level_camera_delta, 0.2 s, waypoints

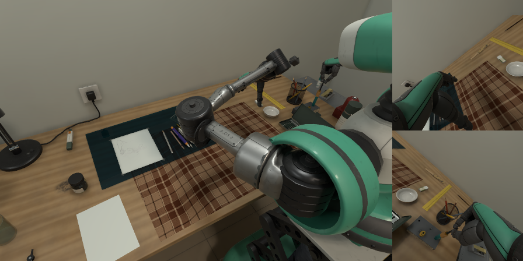R 625 552 953, -3 100 2, -55 -4 83, 0, tips 15 37 124, 17 52 126, 7 45 63, -11 43 56, -22 42 50. L 223 511 749, 0 100 0, 48 0 -88, 96, tips 15 12 123, 21 -106 124, 4 -106 125, -13 -107 122, -28 -104 102. Base. Camera 738, 1 68 73, 100 -1 0

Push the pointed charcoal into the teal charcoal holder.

R500505500500510500500t501508498i501492497m500499501r500500500l501499501 L500500500 B500499500
